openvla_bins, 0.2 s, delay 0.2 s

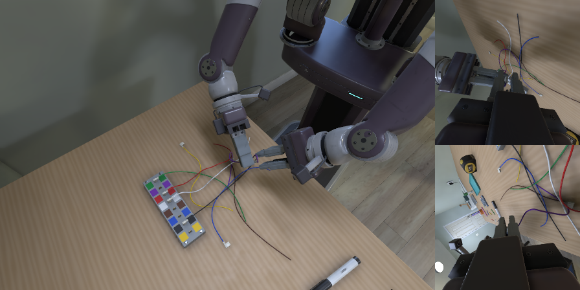R 67 37 591, 32 94 7, -10 -5 99, 9. L 109 33 587, -67 17 73, 32 94 8, 18. Camera 1423, -1 -54 -84

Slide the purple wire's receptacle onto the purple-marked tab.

128 128 128 128 128 128 21 127 128 129 128 128 128 49
